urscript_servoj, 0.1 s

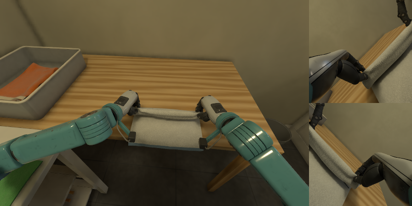R joints 30 30 -35 130 0 -68 38, 539 -130 98, 48 11 -87, 85 19 49, 2, tips 18 35 124, 21 52 126, 6 51 125. L joints 51 43 -61 129 -1 -69 63, 540 117 97, 48 -11 -87, -85 19 -49, 2, tips 17 -33 125, 22 -51 126, 2 -49 126. Torso joints 220. Base. Head 6 46. Camera 186 8 495, 69 7 -72, 10 -99 0
servoj([0.5283, 0.5279, -0.6036, 2.2667, 0.0078, -1.1827, 0.6686]) # right
rq_move(250) # right
set_thumb([0.018, 0.035, 0.124]) # right
set_index([0.021, 0.052, 0.126]) # right
set_middle([0.006, 0.051, 0.125]) # right
servoj([0.8968, 0.7475, -1.0596, 2.2512, -0.0159, -1.2067, 1.1075]) # left
rq_move(250) # left
set_thumb([0.017, -0.033, 0.125]) # left
set_index([0.022, -0.051, 0.126]) # left
set_middle([0.002, -0.049, 0.126]) # left
set_torso([0.220])
set_base([0.000, 0.000, 0.0000])
set_head([0.1010, 0.7999])

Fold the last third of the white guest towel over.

servoj([0.4230, 0.5503, -0.6020, 2.2984, -0.0903, -1.0814, 0.7024]) # right
rq_move(255) # right
set_thumb([0.019, 0.065, 0.111]) # right
set_index([0.019, 0.032, 0.117]) # right
set_middle([0.005, 0.040, 0.119]) # right
servoj([0.8100, 0.7724, -1.0738, 2.2856, -0.1590, -1.1608, 1.1555]) # left
rq_move(255) # left
set_thumb([0.018, -0.064, 0.112]) # left
set_index([0.018, -0.029, 0.115]) # left
set_middle([0.005, -0.038, 0.120]) # left
set_head([0.0998, 0.7995])
